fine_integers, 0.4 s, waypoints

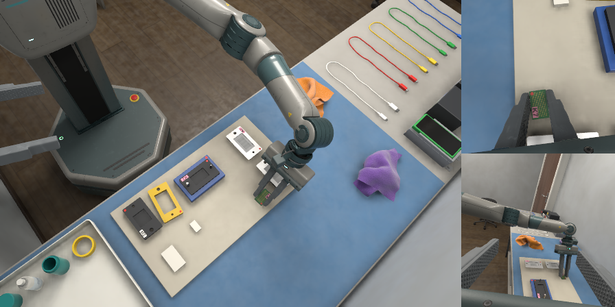R 509 -125 379, 21 96 -21, 97 -19 12, 128. L 811 211 25, 5 -45 -89, -99 -12 0, 27. Camera 937 -75 894, -30 31 -90, 61 79 7
50866,-12496,37928,-14760,-13503,-13248,12800,81127,21073,2503,20825,-18492,4929,2713

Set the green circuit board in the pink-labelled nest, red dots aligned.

50859,-12515,37930,-14757,-13511,-13257,12800,80432,20507,4017,22402,-16911,5318,2452
